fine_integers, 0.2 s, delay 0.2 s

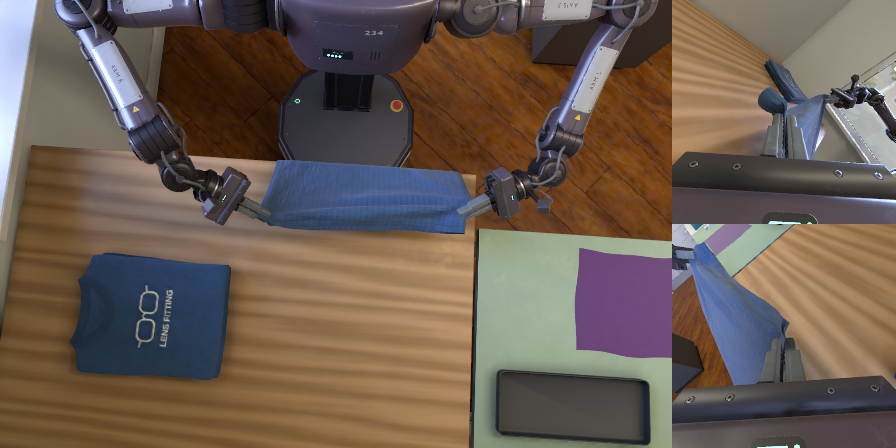R 472 -182 977, 28 75 -60, 80 -53 -29, 3. L 445 265 958, 49 -87 -9, -59 -41 69, 3. Base. Camera 644 -22 2074, -14 0 -99, -5 100 1
47247,-18222,97684,-21485,-9686,-8254,266,44474,26486,95798,17434,-2535,9771,299,0,0,0

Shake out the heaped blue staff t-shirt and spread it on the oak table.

52439,-18322,94960,-22245,-7351,-8225,11,49369,26388,93536,19252,-1345,9325,447,2,-3,-1
